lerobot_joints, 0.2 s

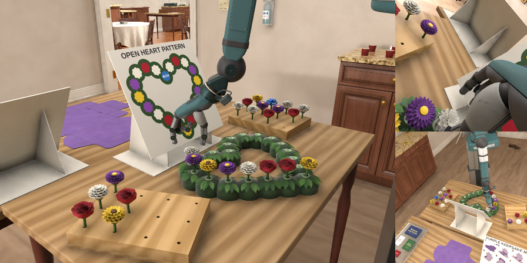R joints 1 80 92 -29 0, 603 3 122, 1 0 -100, 100 -2 1, 42, tips 14 8 124, 15 86 126, 6 44 71. Torso joints 966. Camera 491 875 506, 9 -92 -38, -100 -9 -1
{"j1.pos": 1.3, "j2.pos": 79.5, "j3.pos": 92.2, "j4.pos": -29.2, "j5.pos": 0.1, "grip.pos": 44, "thumb_x.pos": 14.5, "thumb_y.pos": 7.7, "thumb_z.pos": 124.5, "index_x.pos": 14.8, "index_y.pos": 86.5, "index_z.pos": 125.7, "middle_x.pos": 6.5, "middle_y.pos": 43.8, "middle_z.pos": 71.5, "t1.pos": 966.1}

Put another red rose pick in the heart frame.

{"j1.pos": -2.6, "j2.pos": 78.1, "j3.pos": 90.0, "j4.pos": -25.3, "j5.pos": 0.0, "grip.pos": 44, "thumb_x.pos": 14.7, "thumb_y.pos": 7.6, "thumb_z.pos": 124.5, "index_x.pos": 15.3, "index_y.pos": 86.2, "index_z.pos": 125.8, "middle_x.pos": 6.5, "middle_y.pos": 43.7, "middle_z.pos": 73.0, "t1.pos": 966.0}
